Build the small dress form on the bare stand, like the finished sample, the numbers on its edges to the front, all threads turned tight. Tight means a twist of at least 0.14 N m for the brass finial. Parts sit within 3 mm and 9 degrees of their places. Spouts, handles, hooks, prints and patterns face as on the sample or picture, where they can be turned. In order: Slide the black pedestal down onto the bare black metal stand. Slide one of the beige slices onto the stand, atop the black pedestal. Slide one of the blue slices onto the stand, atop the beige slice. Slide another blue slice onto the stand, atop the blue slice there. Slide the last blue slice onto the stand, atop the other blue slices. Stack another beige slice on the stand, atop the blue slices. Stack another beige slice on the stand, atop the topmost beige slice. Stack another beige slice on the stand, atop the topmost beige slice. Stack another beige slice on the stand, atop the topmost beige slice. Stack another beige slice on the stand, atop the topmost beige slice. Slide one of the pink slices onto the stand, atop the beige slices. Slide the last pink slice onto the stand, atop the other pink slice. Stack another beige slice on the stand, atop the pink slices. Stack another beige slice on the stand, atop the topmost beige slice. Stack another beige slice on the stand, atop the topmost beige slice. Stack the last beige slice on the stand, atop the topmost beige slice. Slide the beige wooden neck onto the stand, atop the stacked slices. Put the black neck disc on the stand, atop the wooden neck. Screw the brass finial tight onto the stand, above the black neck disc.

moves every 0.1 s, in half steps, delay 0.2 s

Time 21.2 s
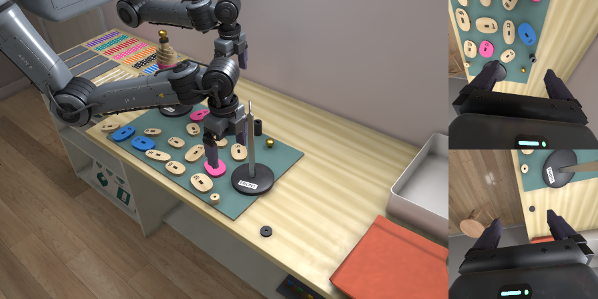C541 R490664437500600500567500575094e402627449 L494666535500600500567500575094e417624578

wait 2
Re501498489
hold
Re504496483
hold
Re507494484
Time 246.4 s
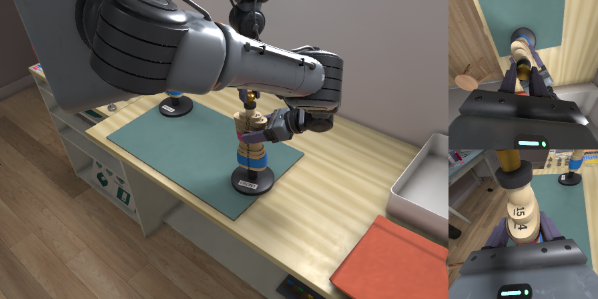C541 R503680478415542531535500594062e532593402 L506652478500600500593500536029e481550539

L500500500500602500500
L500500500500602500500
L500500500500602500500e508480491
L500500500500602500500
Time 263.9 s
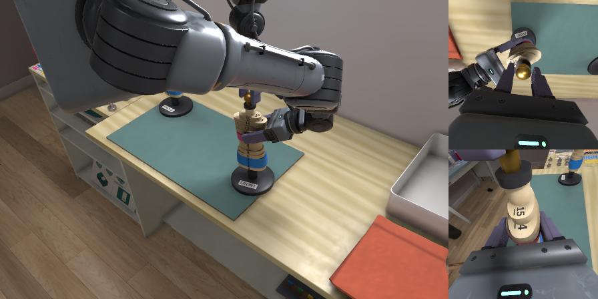C541 R503680478415542531535500594062e532593402 L506652479500600500437500578038e486537533

R498502501500508500500 L498416501e474436503
R498502501500508500500 L498426501
R498502501500508500523 L498450501
L499476498
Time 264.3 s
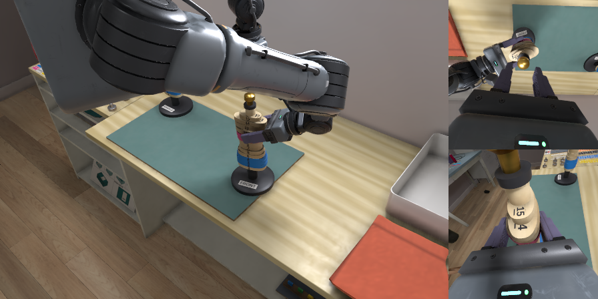C541 R503680478417542536540500592062e534594398 L506639478500600500437500578044e482527534

hold
hold
hold
R500500500
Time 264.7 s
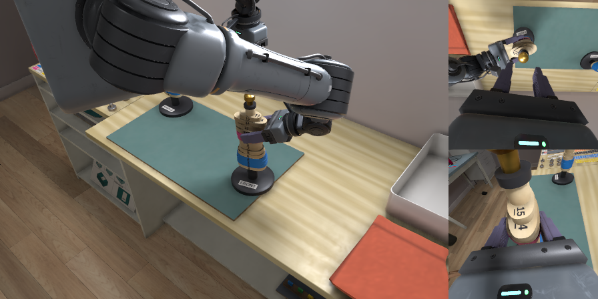C541 R503680478418542538542500591062e535594396 L506632478500600500437500578044e480522535

hold
hold
R500498500
R510494494
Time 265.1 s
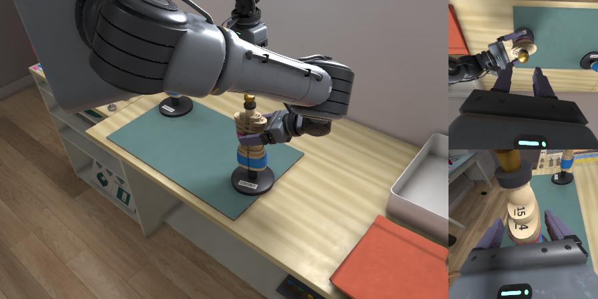C541 R503680478418542539543500590085e535594396 L506632478500600500437500578044e480522535

R528486487
R550474476
R569464468
R578460463
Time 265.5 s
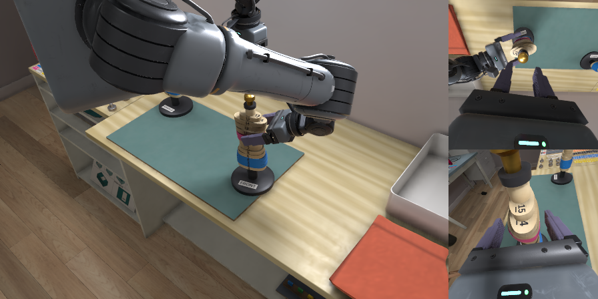C541 R506679477418542539543500590085e536593395 L506632478500600500437500578044e480522535

R574462464
R555470472500500500500
R534482482
R515492493
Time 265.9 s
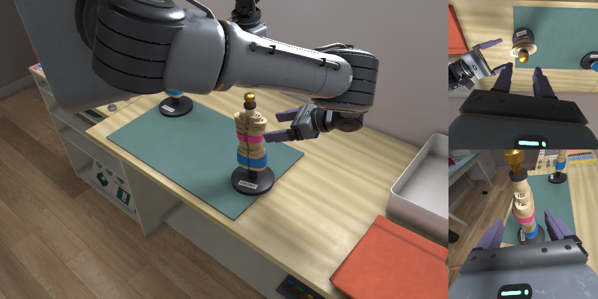C541 R522670469418542539543500590085e543586389 L506632478500600500437500578044e480522535

hold
hold
R500500500
hold
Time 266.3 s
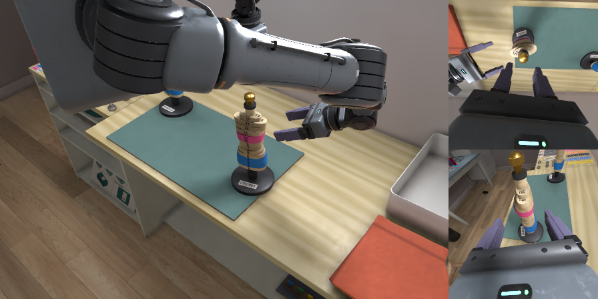C541 R527668467418542539543500590085e544583388 L506632478500600500437500578044e480522535

hold
hold
hold
hold
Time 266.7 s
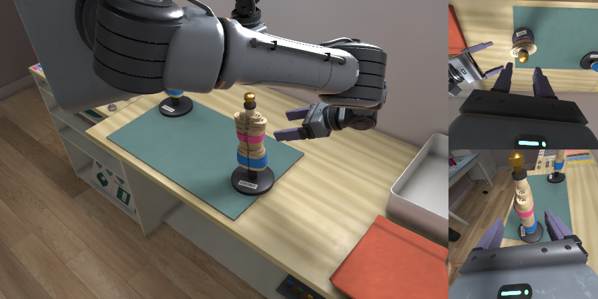C541 R527668467418542539543500590085e544583388 L506632478500600500437500578044e480522535

hold
hold
hold
hold
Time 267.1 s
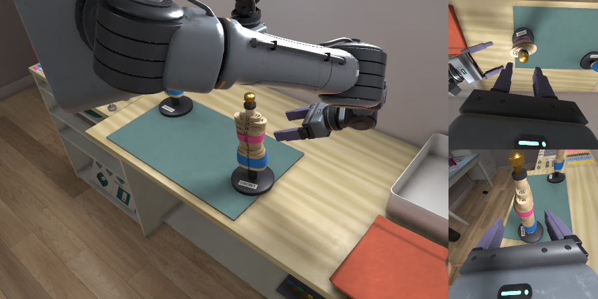C541 R527668467418542539543500590085e544583388 L506632478500600500437500578044e480522535

done
